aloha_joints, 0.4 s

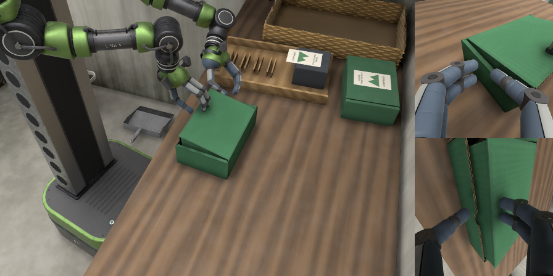R joints -42 6 83 2 -92 33, 464 69 917, 58 9 -81, 80 12 59, 40, tips 0 -28 145, 12 29 146, -12 29 146. L joints 25 -2 70 67 -91 -4, 505 193 908, 74 -46 -48, -52 -85 1, 18, tips 0 18 145, 12 -17 147, -12 -17 147. Torso joints 813. Base. Camera 933 -601 1687, -36 56 -74, 84 54 0
[0.431, -0.040, 1.224, 1.161, -1.587, -0.075, 0.14, 0.000, 0.018, 0.145, 0.012, -0.017, 0.147, -0.012, -0.017, 0.147, -0.731, 0.103, 1.442, 0.038, -1.603, 0.581, 0.32, 0.000, -0.028, 0.145, 0.012, 0.029, 0.146, -0.012, 0.029, 0.146, 0.813, 0.000, 0.000, 0.000]

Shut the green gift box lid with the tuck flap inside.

[0.423, -0.036, 1.210, 1.150, -1.566, -0.076, 0.15, 0.000, 0.019, 0.146, 0.012, -0.017, 0.147, -0.012, -0.018, 0.147, -0.727, 0.121, 1.354, 0.063, -1.575, 0.574, 0.43, 0.000, -0.035, 0.146, 0.012, 0.036, 0.146, -0.012, 0.037, 0.147, 0.812, 0.000, 0.000, 0.000]
